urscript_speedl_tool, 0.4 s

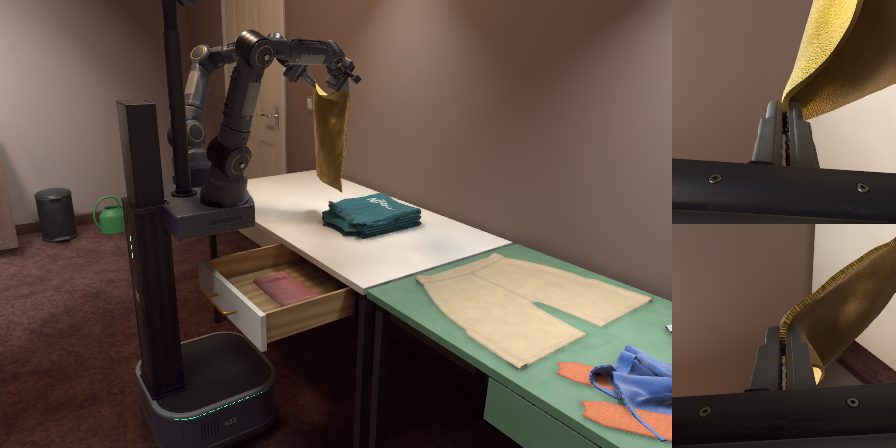R 39 165 1969, 23 54 81, -53 77 -36, 3. L -90 164 2158, 64 64 43, -53 77 -36, 3. Base. Camera 1491, 1 33 94, 100 -2 0

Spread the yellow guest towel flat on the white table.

speedl(in_tool([0.000, 0.000, 0.001, 0.00, 0.00, 0.00]), a=5) # right
rq_move(255) # right
speedl(in_tool([-0.001, 0.000, 0.000, 0.00, 0.00, 0.00]), a=5) # left
rq_move(255) # left
set_base([0.003, 0.131, -0.001])
